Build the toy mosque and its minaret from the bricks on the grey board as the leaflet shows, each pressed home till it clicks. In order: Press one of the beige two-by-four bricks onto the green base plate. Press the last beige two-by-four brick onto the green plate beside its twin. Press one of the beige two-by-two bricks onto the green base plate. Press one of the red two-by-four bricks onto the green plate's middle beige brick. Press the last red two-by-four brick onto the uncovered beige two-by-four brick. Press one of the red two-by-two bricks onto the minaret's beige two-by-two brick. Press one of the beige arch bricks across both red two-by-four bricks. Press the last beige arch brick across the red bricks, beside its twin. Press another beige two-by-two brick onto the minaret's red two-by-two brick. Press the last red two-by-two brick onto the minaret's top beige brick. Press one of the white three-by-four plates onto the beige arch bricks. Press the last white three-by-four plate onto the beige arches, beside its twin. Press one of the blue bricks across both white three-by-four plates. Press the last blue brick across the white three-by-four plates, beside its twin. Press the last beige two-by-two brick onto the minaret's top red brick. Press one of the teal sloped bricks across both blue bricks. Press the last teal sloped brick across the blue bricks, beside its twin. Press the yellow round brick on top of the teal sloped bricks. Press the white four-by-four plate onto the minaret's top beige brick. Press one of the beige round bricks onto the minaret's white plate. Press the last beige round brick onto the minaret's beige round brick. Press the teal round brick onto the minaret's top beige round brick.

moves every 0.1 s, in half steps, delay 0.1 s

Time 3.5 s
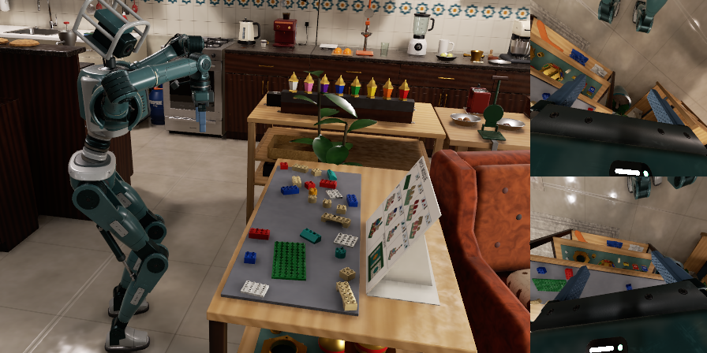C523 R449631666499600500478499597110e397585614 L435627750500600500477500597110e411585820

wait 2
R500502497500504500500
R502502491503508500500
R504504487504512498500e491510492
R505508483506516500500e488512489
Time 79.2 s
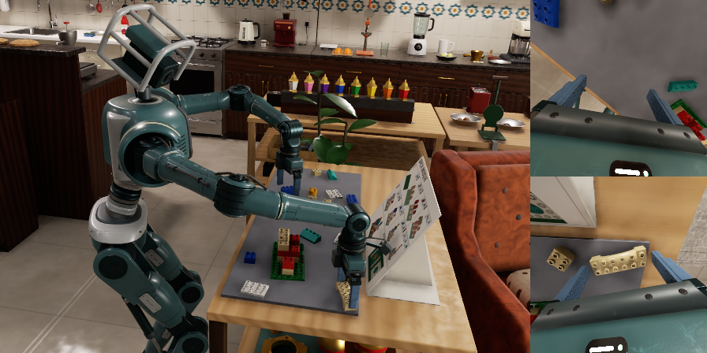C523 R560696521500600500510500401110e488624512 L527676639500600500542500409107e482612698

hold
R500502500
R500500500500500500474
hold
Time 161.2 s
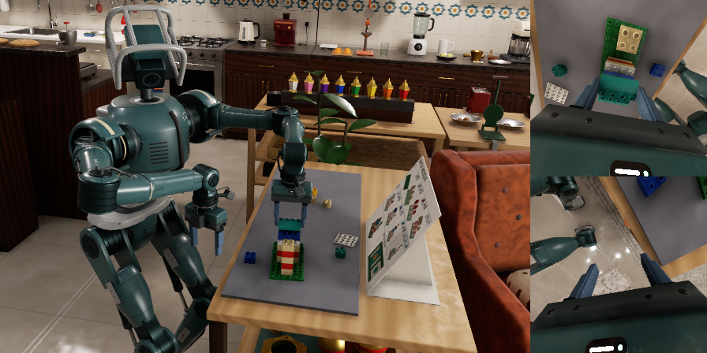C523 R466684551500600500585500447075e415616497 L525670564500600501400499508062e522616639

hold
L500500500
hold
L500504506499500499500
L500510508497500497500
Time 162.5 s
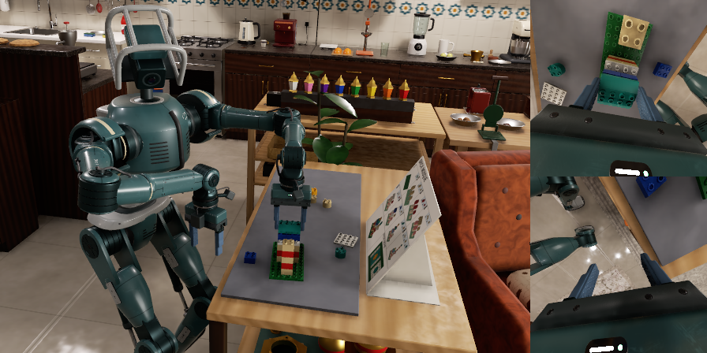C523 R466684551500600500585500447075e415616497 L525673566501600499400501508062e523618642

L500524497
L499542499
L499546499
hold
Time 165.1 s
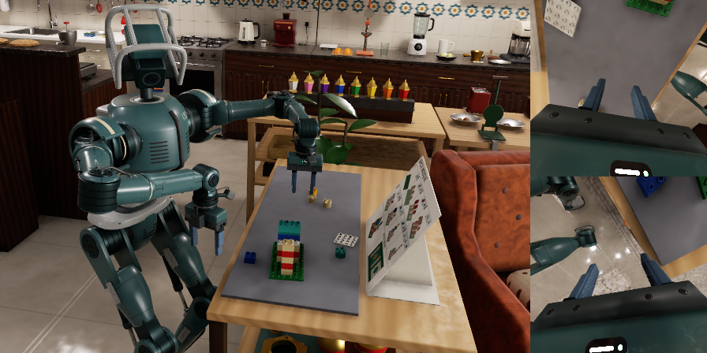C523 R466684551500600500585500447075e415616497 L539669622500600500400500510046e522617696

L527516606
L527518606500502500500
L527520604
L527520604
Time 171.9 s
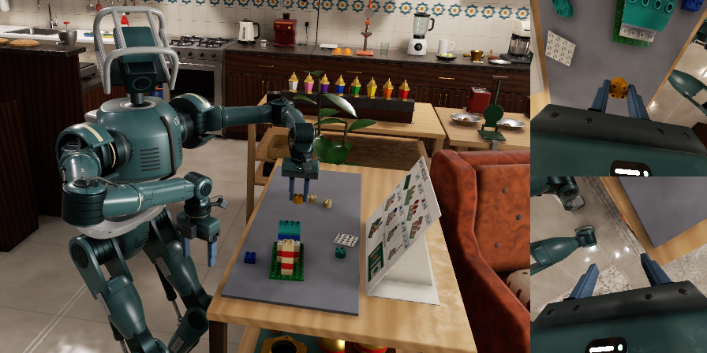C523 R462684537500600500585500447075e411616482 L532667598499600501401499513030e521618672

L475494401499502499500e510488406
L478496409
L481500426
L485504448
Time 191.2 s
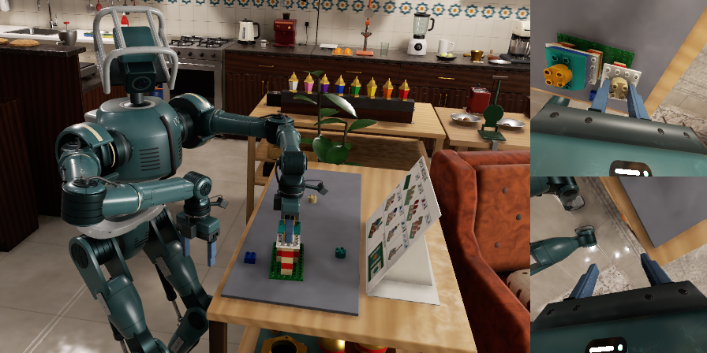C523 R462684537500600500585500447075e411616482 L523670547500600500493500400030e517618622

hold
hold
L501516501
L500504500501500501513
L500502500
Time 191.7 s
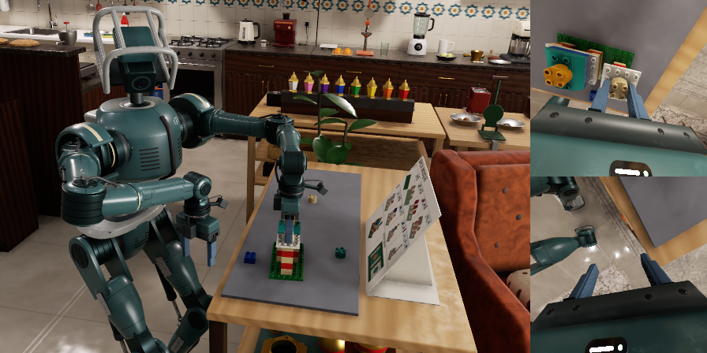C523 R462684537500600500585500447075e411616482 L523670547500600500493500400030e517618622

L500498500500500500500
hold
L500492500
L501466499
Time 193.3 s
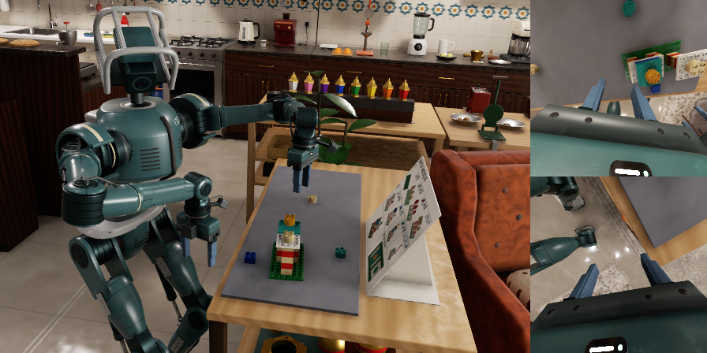C523 R462684537500600500585500447075e411616482 L534652592500600499445499416046e522613666

L527520609501536499500
L526524608501536501500
L524526607501534501500
L526528605500534500500
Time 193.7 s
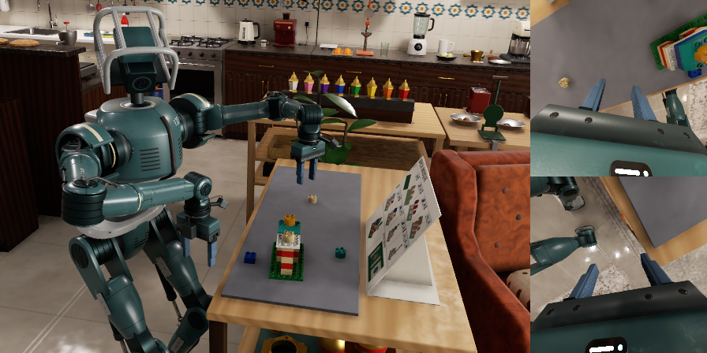C523 R462684537500600500585500447075e411616482 L540657616500600500426500433046e516617686

L524532604500534500500
L524538604500534500500
L524544601500534500500
L524552598500532500500
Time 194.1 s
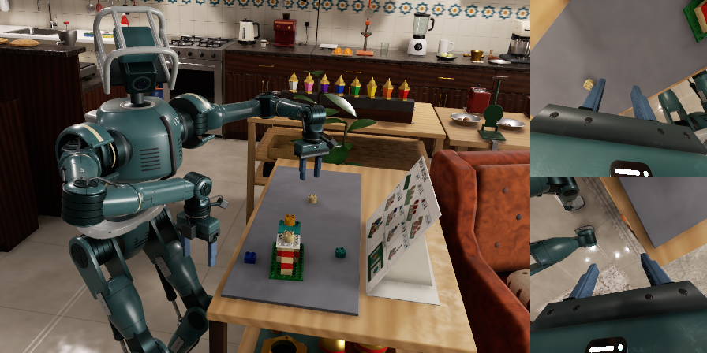C523 R462684537500600500585500447075e411616482 L545664639500600499411500454046e505620702

L522558594503530500500
L520568581503526500500
L515576566500522500500
L510568542500514500500
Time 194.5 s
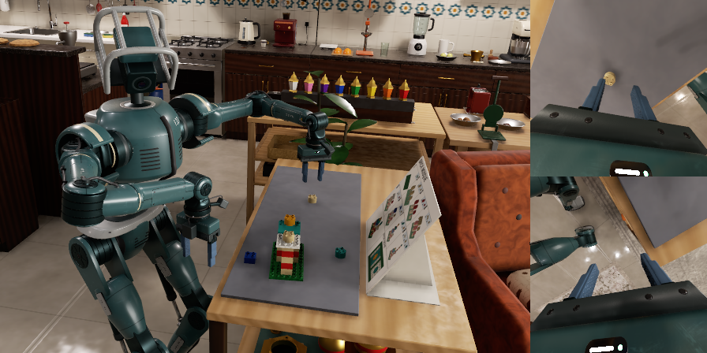C523 R462684537500600500585500447075e411616482 L550677658499600500403500474046e496621711

L505554521500506500500
L502530504
hold
hold
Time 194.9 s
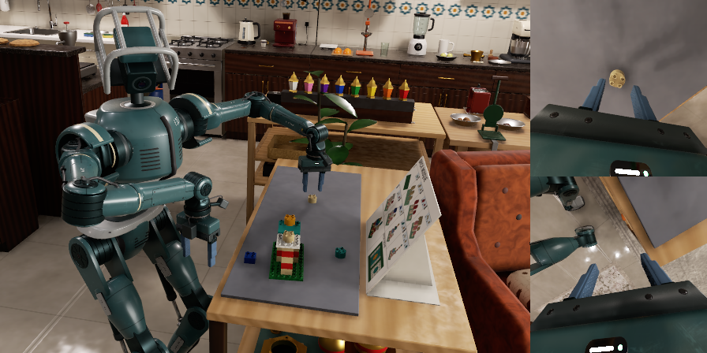C523 R462684537500600500585500447075e411616482 L551688665499600500402499480046e495622713

hold
hold
L503520500
L504540501500502500500
L503544503
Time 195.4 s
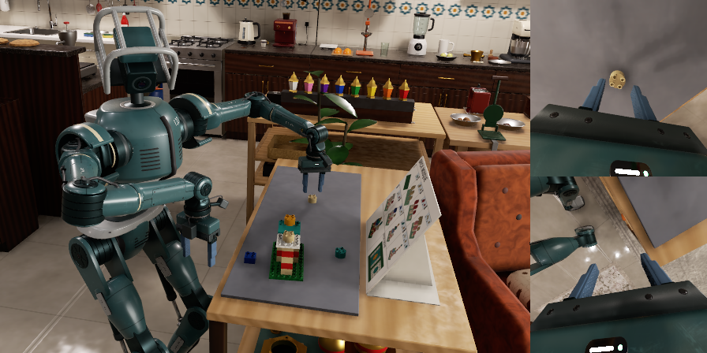C523 R462684537500600500585500447075e411616482 L552690664500600500402500480046e495623712

L501534501
L500520500
hold
hold
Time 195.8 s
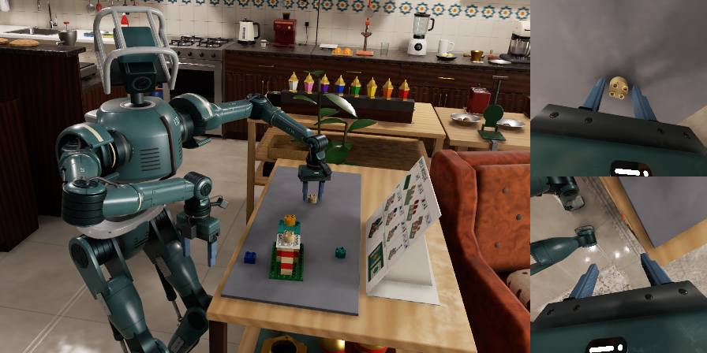C523 R462684537500600500585500447075e411616482 L552697665499600500402500481046e496624711

L500498500500500500474
hold
hold
hold
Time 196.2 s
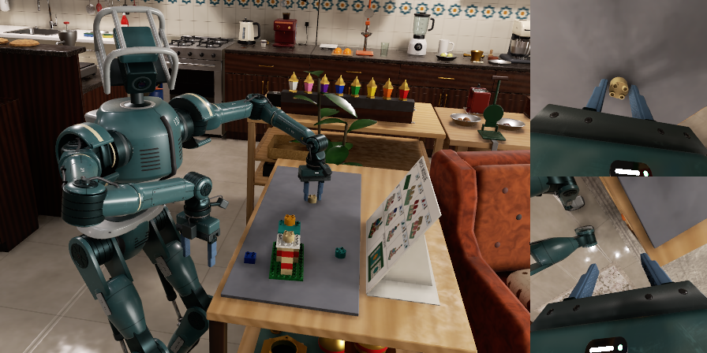C523 R462684537500600500585500447075e411616482 L552697665500600500402500481035e496624711

hold
hold
L500496497
L495470487
L493442472
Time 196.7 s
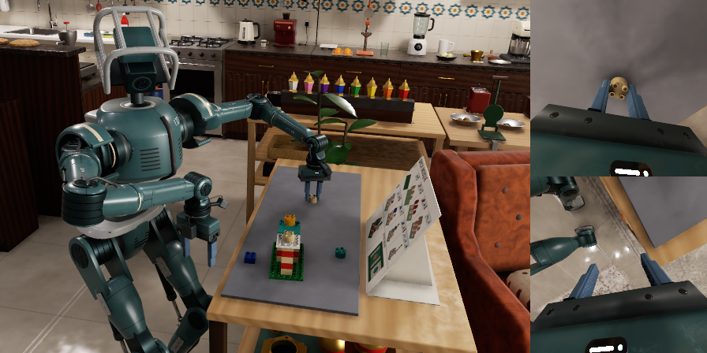C523 R462684537500600500585500447075e411616482 L552697665500600500402500481030e496624711

L488428448500502500500
Re499500501 L483430427e525490479
L478440412500504500500
L476448405500504500500
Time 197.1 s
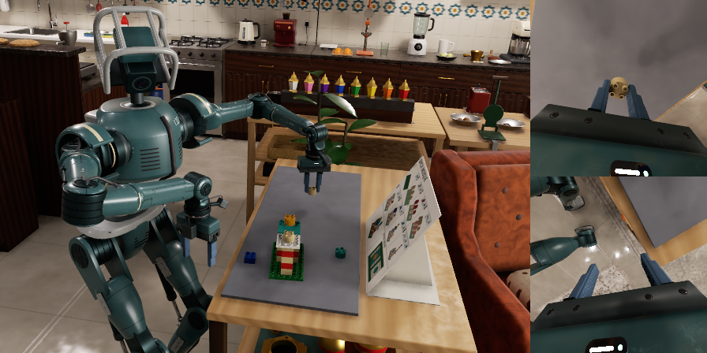C523 R462684537500600500585500447075e411616482 L550683654500600500402500482030e498622709

L475456401500504500500
L475460398500504500500
L475466398500504500500
Re501500501 L474468395499504501500e547486429
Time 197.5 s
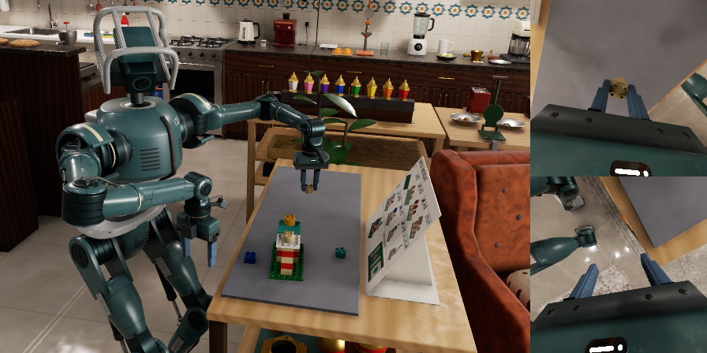C523 R462684537500600500585500447075e411616482 L544673633500600500401500485030e508621699

L474472395499504501500
L474474395500504500500
L474478395500504500500
L474478395499504499500
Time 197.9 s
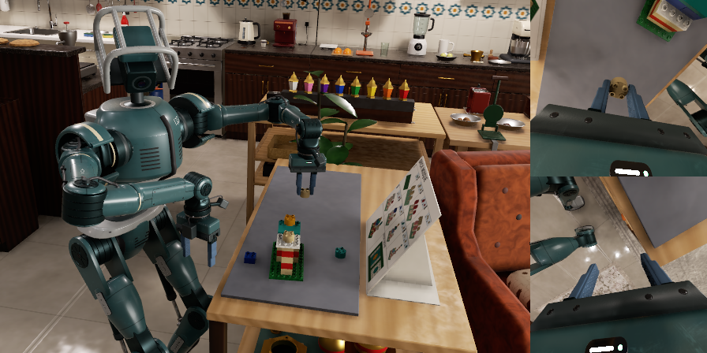C523 R462684537500600500585500447075e411616482 L539667611500600501401500488030e517619682

L473480394499504499500
L474482392499506501500e517484399
L474486392
L474486392499504499500
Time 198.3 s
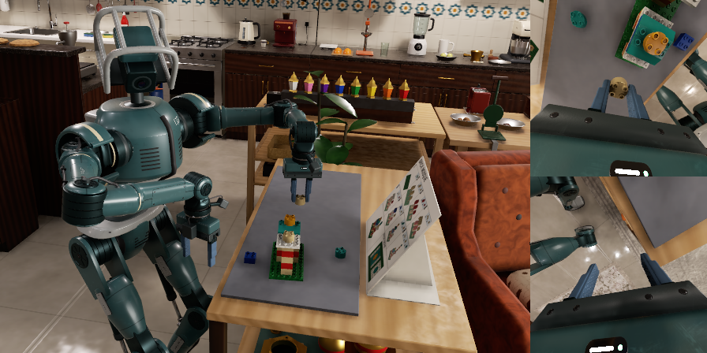C523 R462684537500600500585500447075e411616482 L533662588499600500400500491030e523616662

L471488392499504499500
L473490394499506499500
L474496395
L476500402499504499500
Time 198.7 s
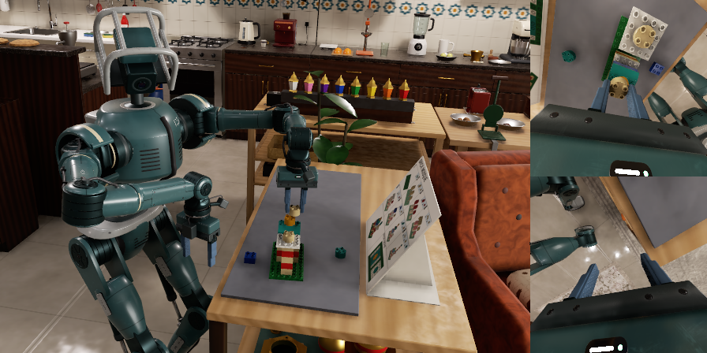C523 R462684537500600500585500447075e411616482 L527660564500600500400500495030e522614639

L481508423
L486512447500502500500
L495510473
hold
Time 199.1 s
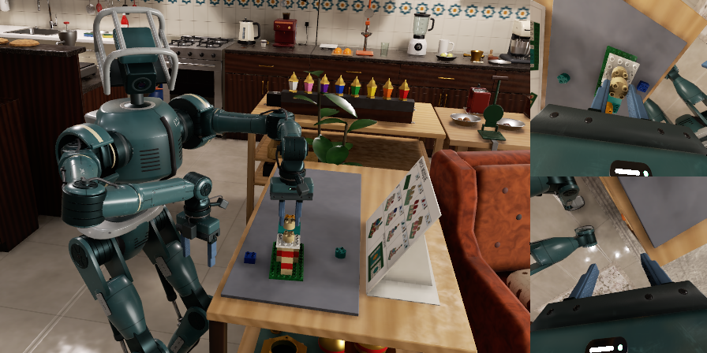C523 R462684537500600500585500447075e411616482 L523661548500600501400500497030e517614622

hold
hold
hold
L500512500497500500500
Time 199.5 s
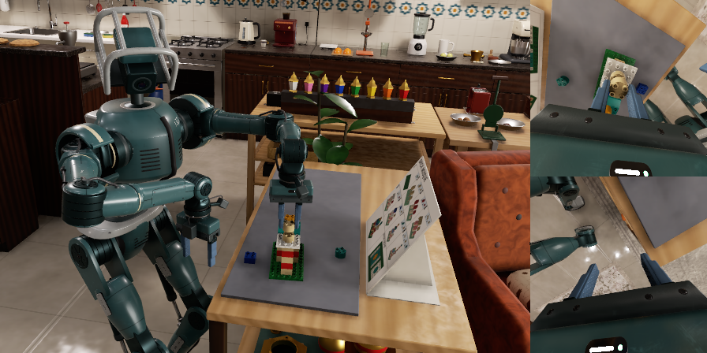C523 R462684537500600500585500447075e411616482 L523661547500600500400500497030e516615621

L503522500496500499500
L506518503
L504506504
L502500504
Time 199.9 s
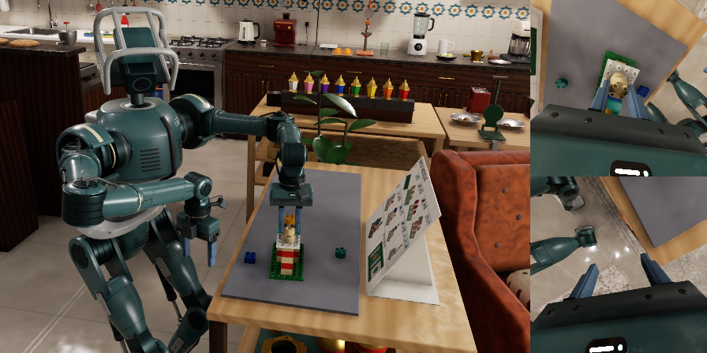C523 R462684537500600500585500447075e411616482 L523664547500600498400500497030e517616622

L497500503
L497500500
L500504497
L501518499
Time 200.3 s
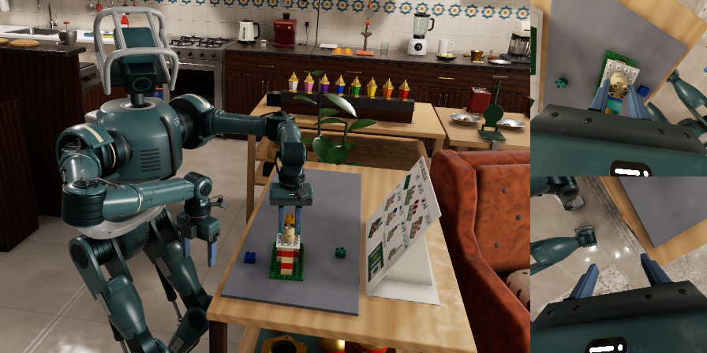C523 R462684537500600500585500447075e411616482 L523664547501600498400500497030e517616623

L500532500
L500532500
hold
hold
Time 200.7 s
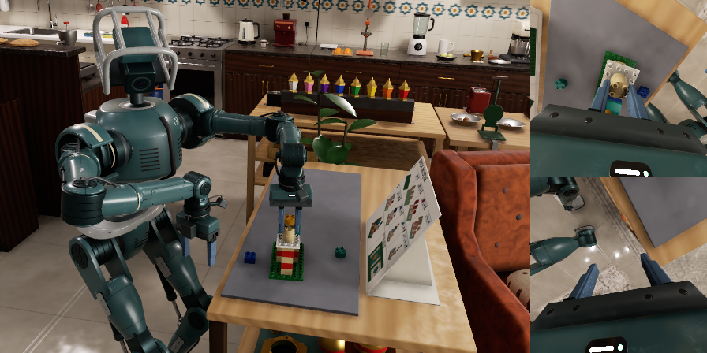C523 R462684537500600500585500447075e411616482 L523665547501600498400501497030e517617623

L501516501
L500504500501500501513
L500500500
hold
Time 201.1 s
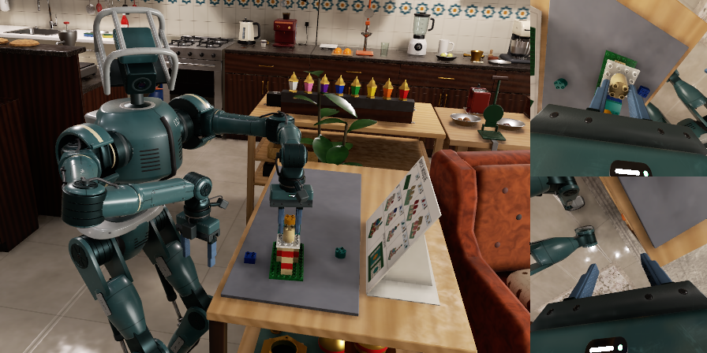C523 R462684537500600500585500447075e411616482 L523665547500600499400500497037e517617623

hold
L500494500
L500470500
L504444501
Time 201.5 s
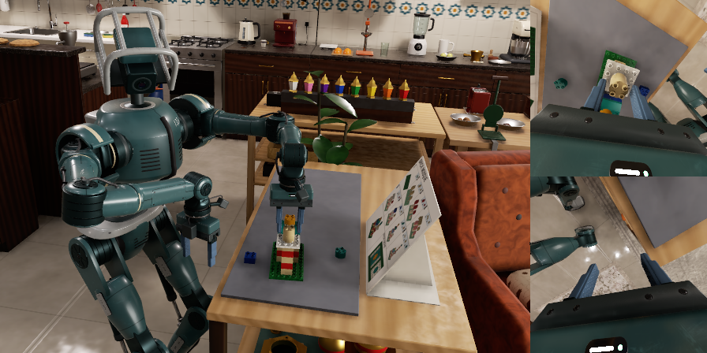C523 R462684537500600500585500447075e411616482 L523664547500600499400500497043e517616622

L520442510500498500500
L541458524500492500503
L562490538500488500500
L577520546500486500500
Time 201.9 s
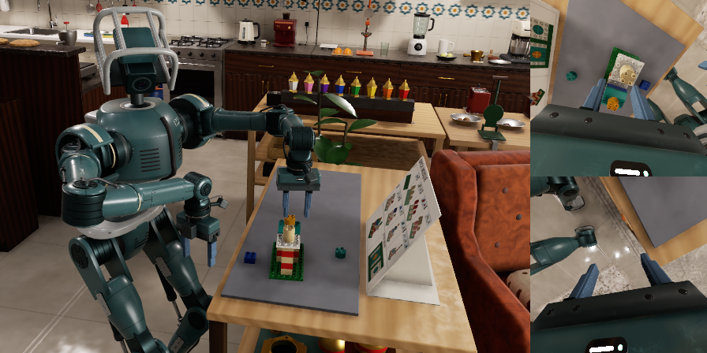C523 R462684537500600500585500447075e411616482 L529653550500600498400500493046e517611624

L581538548503486500500
L580544546503486500500
L577550546500486500500
L574556546500486500500
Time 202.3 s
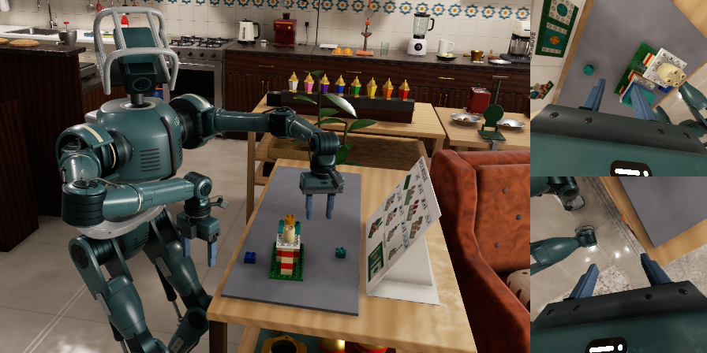C523 R462684537500600500585500447075e411616482 L546661560500600499402500483046e520614630

L570564542501486499500
L562568536501488499500
L549572529500490500500
L538574524500492500500
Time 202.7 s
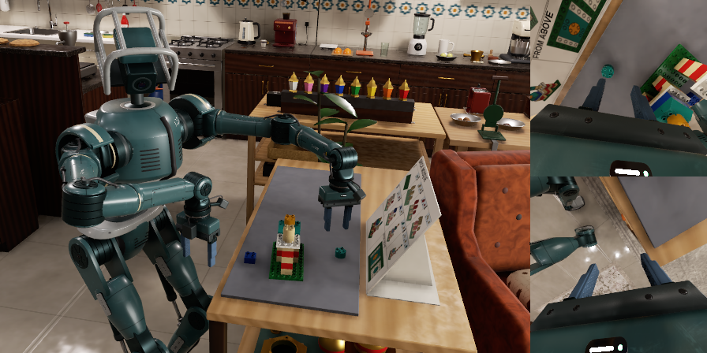C523 R462684537500600500585500447075e411616482 L560675569500600500404500473046e521621633

L523566516
L509548505
L503526500
hold
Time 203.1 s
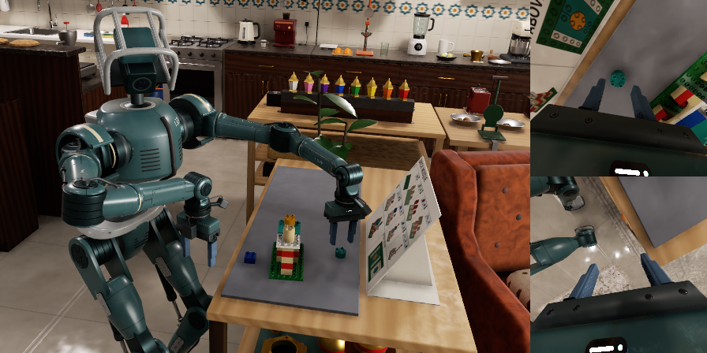C523 R462684537500600500585500447075e411616482 L564687572500600500404499471046e521627633

hold
L500500500
L501502501
L501518501
L501534501
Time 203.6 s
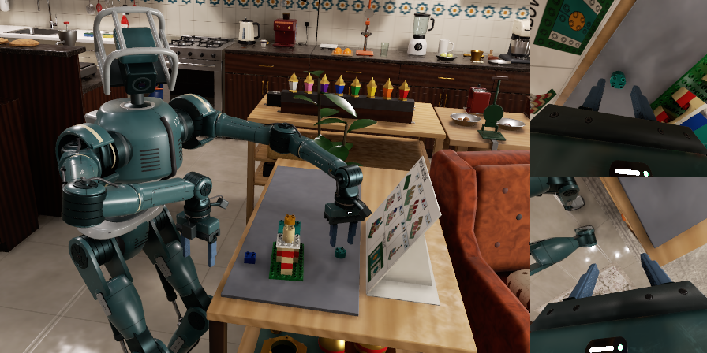C523 R462684537500600500585500447075e411616482 L565688572500600500404500471046e520628633

L501540499
L500532500
L500518500
L500506500
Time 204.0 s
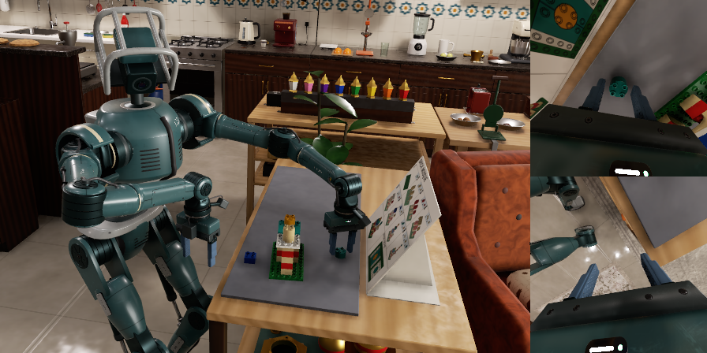C523 R462684537500600500585500447075e411616482 L565696572500600500404500471046e520631631

hold
L500500500500500500474
L500500500
hold
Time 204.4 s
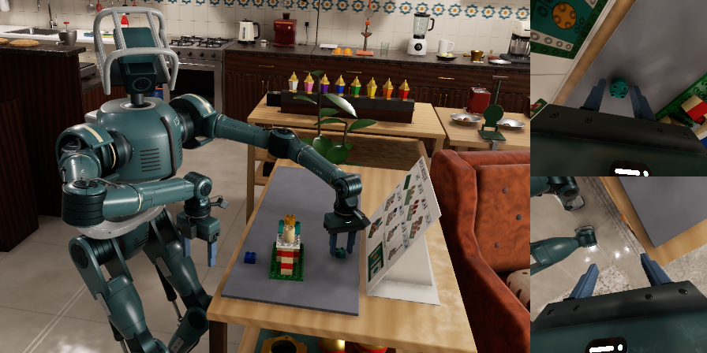C523 R462684537500600500585500447075e411616482 L565696572500600500404500471040e520632631

hold
hold
hold
L500494500
L499466499
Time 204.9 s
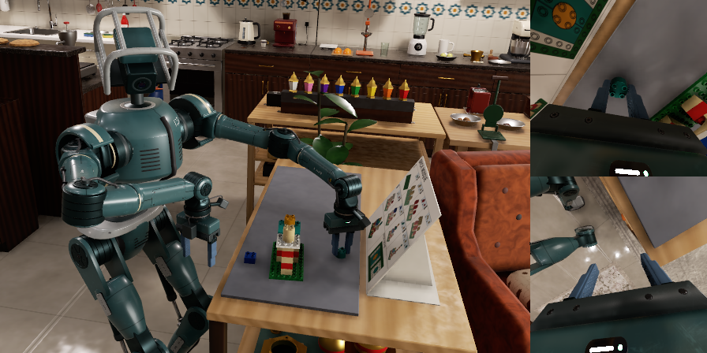C523 R462684537500600500585500447075e411616482 L565696572500600500404500471030e520632631

L494436497
L481412488500504500500
L467404480500510500500
L452408472501514501500
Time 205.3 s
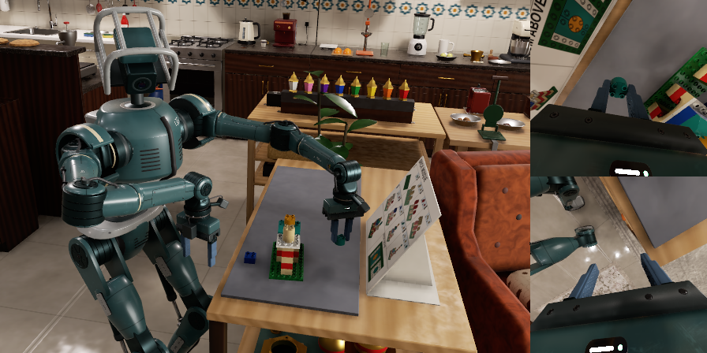C523 R462684537500600500585500447075e411616482 L562681570500600500404500473030e521626633

L440418464501514501500
L430428458500516500500
L423436454500520500500
L419446452500520500500
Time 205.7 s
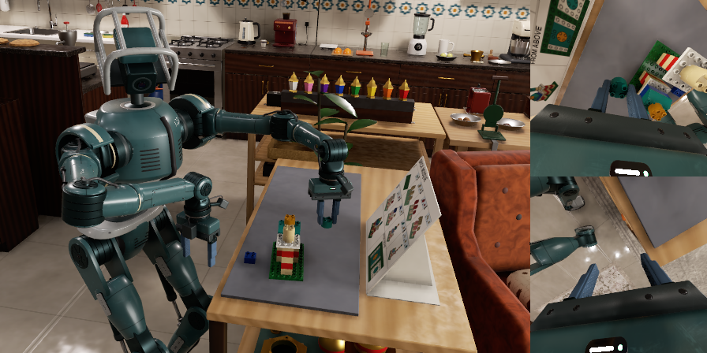C523 R462684537500600500585500447075e411616482 L549664562500600500401500484030e521617632

L414452448500522500500
L416466450501522501500
L419476452500520503500
L435496462499516501500
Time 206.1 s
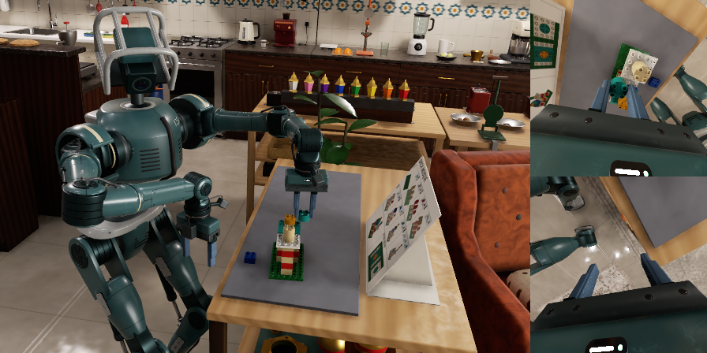C523 R462684537500600500585500447075e411616482 L531655551500600501400500500030e518612626

L456508473500510500500
L480512487500506500500
hold
hold
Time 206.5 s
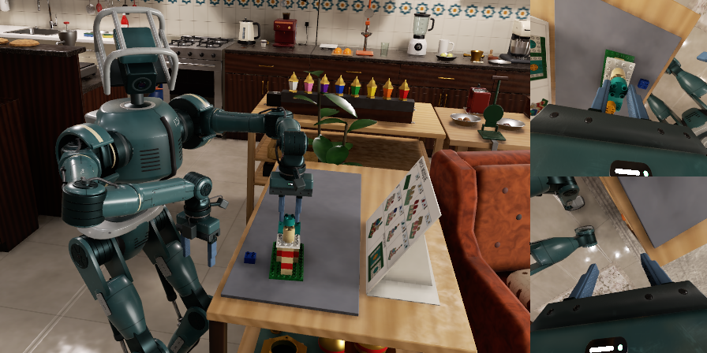C523 R462684537500600500585500447075e411616482 L523656546500600500400500508030e516612621

hold
L500500500
hold
L500506500
L500516500497504500500
L503518500
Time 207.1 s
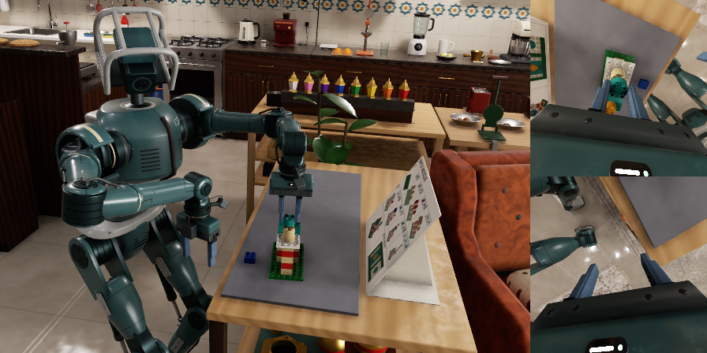C523 R462684537500600500585500447075e411616482 L523657547500600500400500507030e516613621

L506510503500502500500
L503502503
L499500504
L497500503
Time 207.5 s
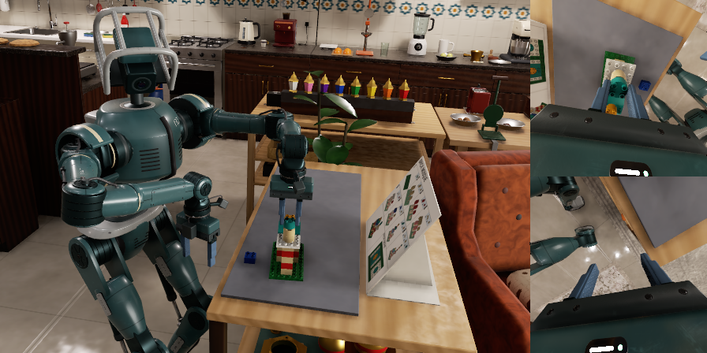C523 R462684537500600500585500447075e411616482 L523658547500600499400500509030e517614622

L499500499
L501510496
L501526499
L501534501
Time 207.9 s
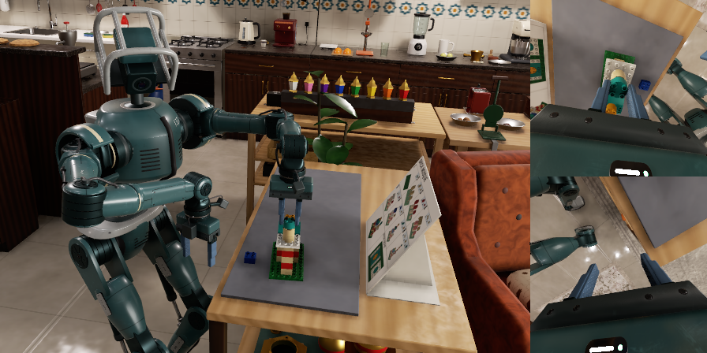C523 R462684537500600500585500447075e411616482 L523659547500600499400500509030e517614621

hold
L501528501
hold
hold
L500516500
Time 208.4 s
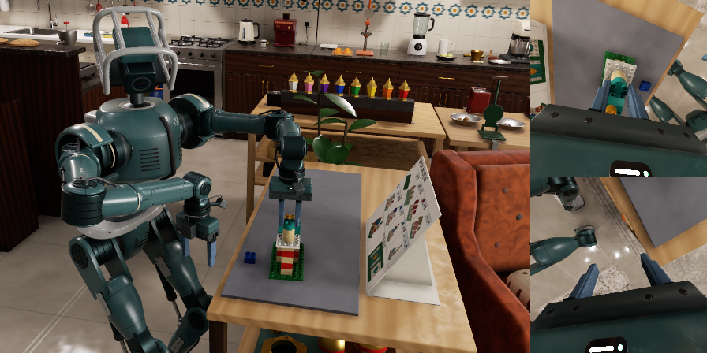C523 R462684537500600500585500447075e411616482 L523659547501600498400501509030e517615622

L500504500501502501513
L499502501
L499500501
hold
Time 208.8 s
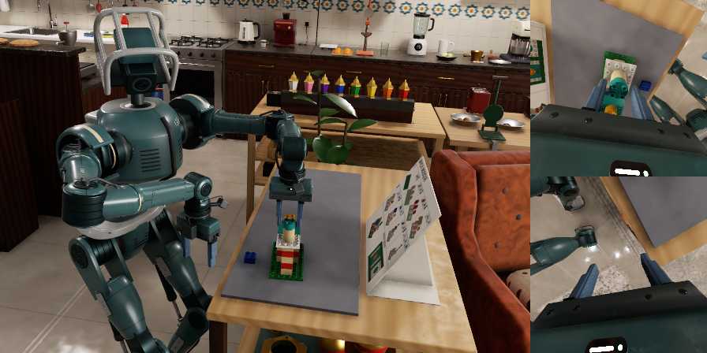C523 R462684537500600500585500447075e411616482 L523660547500600499401500510043e517615622

L501492499
L501468499
L496446504
L479450535e510470531
